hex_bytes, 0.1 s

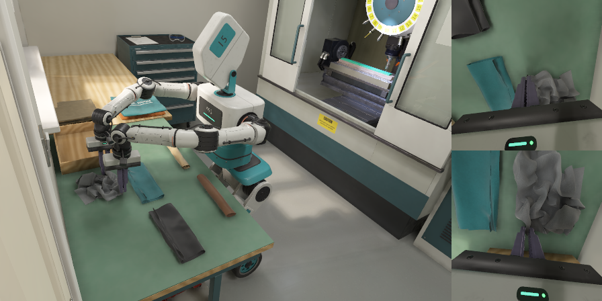R -466 816 1117, -5 100 -3, -86 -6 -50, 10. L -348 793 975, -8 100 5, -88 -5 -47, 3. Base. Camera 837, 4 51 86, 100 -8 0

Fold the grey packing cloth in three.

7F37FB7C1800800800F478018087D77F38127F5FFF800800800
